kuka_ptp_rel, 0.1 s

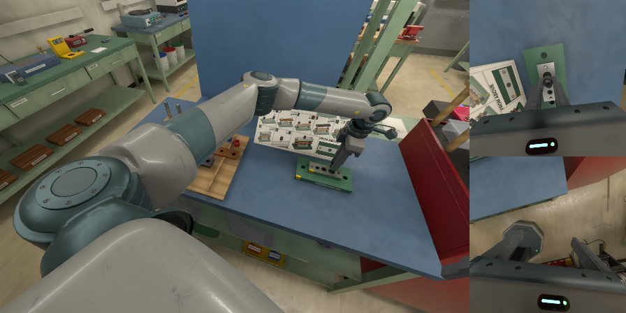R joints 67 53 -49 134 -85 115 -104, 439 -284 232, 0 0 -100, 0 -100 0, 128. L joints 84 14 -93 69 -94 84 -13, 712 58 86, -1 0 -100, -93 -37 1, 25. Torso joints 740. Base. Head 42 48. Camera 115 50 642, 49 45 -75, 67 -74 0

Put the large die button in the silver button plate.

L: PTP_REL {A1 -0.16, A2 -0.05, A3 -0.06, A4 -0.12, A5 -0.10, A6 -0.15, A7 -0.04}
L: GRIP(0.0)
